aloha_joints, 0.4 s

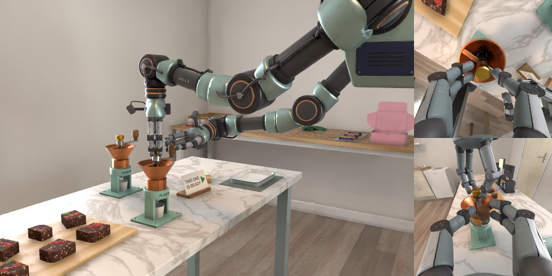R joints 33 -4 49 79 -74 -5, 631 23 206, 21 96 -17, 98 -21 0, 24, tips 0 -21 145, 12 19 147, -12 20 146. L joints 49 -14 56 -10 -106 128, 635 110 211, 0 0 -100, 50 -86 0, 32, tips 0 25 145, 12 -24 147, -12 -24 146. Torso joints 842. Base. Camera 14 1005 422, 45 -88 -16, -89 -46 1
[0.855, -0.247, 0.982, -0.167, -1.849, 2.238, 0.25, 0.000, 0.025, 0.145, 0.012, -0.024, 0.147, -0.012, -0.024, 0.146, 0.577, -0.064, 0.863, 1.371, -1.297, -0.092, 0.19, 0.000, -0.021, 0.145, 0.012, 0.019, 0.147, -0.012, 0.020, 0.146, 0.842, 0.000, 0.000, 0.000]

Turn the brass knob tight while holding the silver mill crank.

[0.861, -0.244, 0.974, -0.161, -1.848, 2.867, 0.17, 0.000, 0.020, 0.145, 0.012, -0.018, 0.147, -0.012, -0.018, 0.146, 0.577, -0.064, 0.864, 1.371, -1.297, -0.092, 0.19, 0.000, -0.021, 0.145, 0.012, 0.020, 0.147, -0.012, 0.020, 0.147, 0.842, 0.000, 0.000, 0.000]
